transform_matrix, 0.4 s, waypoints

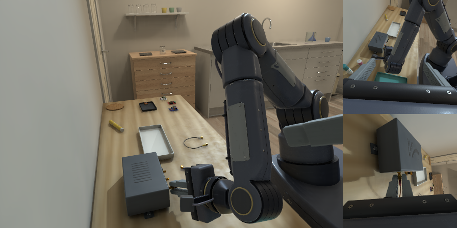R 477 -152 47, 38 -81 -45, -3 -50 87, 8. L 376 113 332, 2 -83 -56, -99 -8 8, 110. Camera 606 258 431, -27 -88 -39, -95 30 -3
right matrix: 0.925 -0.029 0.379 0.477 0.316 -0.496 -0.809 -0.152 0.211 0.868 -0.449 0.047; gripper: 0.008
left matrix: 0.113 -0.993 0.020 0.376 -0.552 -0.080 -0.830 0.113 0.826 0.082 -0.557 0.332; gripper: 0.110

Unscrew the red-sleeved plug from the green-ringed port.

right matrix: 0.925 -0.027 0.378 0.477 0.315 -0.502 -0.806 -0.152 0.211 0.865 -0.456 0.047; gripper: 0.022
left matrix: 0.112 -0.994 0.021 0.375 -0.553 -0.080 -0.830 0.112 0.826 0.081 -0.558 0.332
